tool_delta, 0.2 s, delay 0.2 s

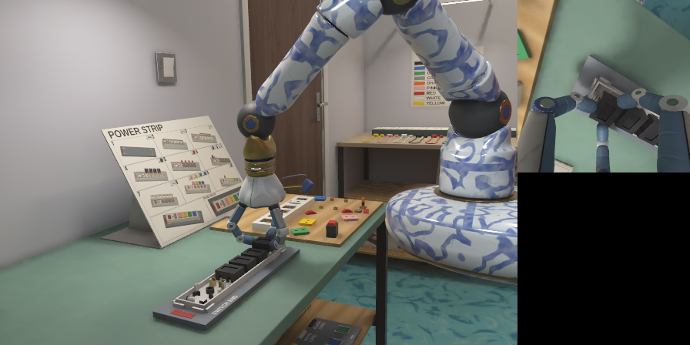R 1 314 881, 3 100 9, -48 9 -87, 36, tips 0 -19 130, 26 13 131, -27 13 131. Base. Camera 348, -1 19 98, 100 4 0

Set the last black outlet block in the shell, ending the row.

R500500507501500500485t500501500i494498499m507498499 B500500500
